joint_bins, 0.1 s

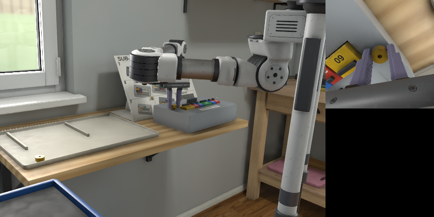R joints -39 91 84 123 86 95 138, 610 -154 94, 0 1 -100, 68 73 1, 25. Torso joints 637. Base. Camera 58 1035 407, 44 -87 -24, -89 -46 4

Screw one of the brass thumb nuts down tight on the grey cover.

128 128 128 128 128 128 137 92 128 128 128 128
